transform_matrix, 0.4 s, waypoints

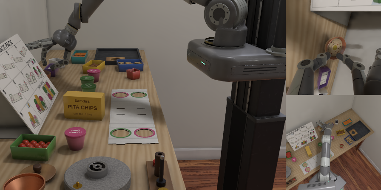R 663 -513 103, 56 0 -83, 83 0 56, 16, tips 0 -21 176, 30 125 157, 0 19 178, -30 125 157. Base. Camera 596 1053 521, -22 -91 -35, -97 23 2
matrix: -0.004 0.828 0.561 0.663 1.000 0.004 0.000 -0.513 -0.002 0.561 -0.828 0.103; gripper: 0.016; thumb: 0.000 -0.021 0.176; index: 0.030 0.125 0.157; middle: 0.000 0.019 0.178; ring: -0.030 0.125 0.157
base: 0.000 0.000 0.000

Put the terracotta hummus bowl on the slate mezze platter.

matrix: 0.005 0.828 0.561 0.660 1.000 -0.004 -0.004 -0.513 -0.001 0.561 -0.828 0.064; gripper: 0.010; thumb: 0.000 -0.017 0.176; index: 0.030 0.124 0.156; middle: 0.000 0.014 0.178; ring: -0.030 0.124 0.156
